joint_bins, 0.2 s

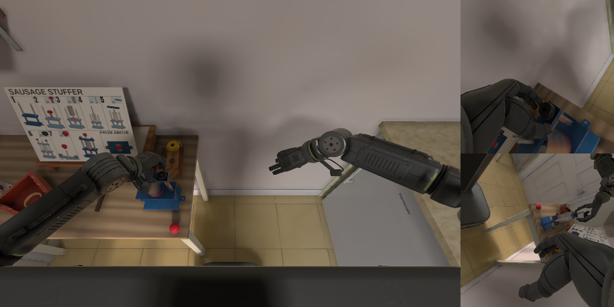R joints 46 57 -75 102 90 -45 -85, 450 -182 193, 37 2 -93, -31 95 -10, 60, tips 13 3 104, 20 75 106, 5 76 105, -9 34 55, -18 33 50. L joints -1 55 -26 126 30 -59 29, 411 229 222, 0 0 -100, -95 32 0, 33, tips 13 -17 105, 20 -62 106, 6 -63 106, -9 -34 55, -18 -33 50. Torso joints 933. Base. Head 0 57. Camera 123 -1 790, 54 0 -84, 0 -100 0

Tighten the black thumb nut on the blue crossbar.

128 128 128 128 128 128 128 190 128 128 128 128 128 128 128 128 128 128 128 128 128 128 128 129 123 125 130 123 123 130 73 128 128 128 128 129 128 128 129 128 128 128 128 128 128 128 128 128 128 128 128 128
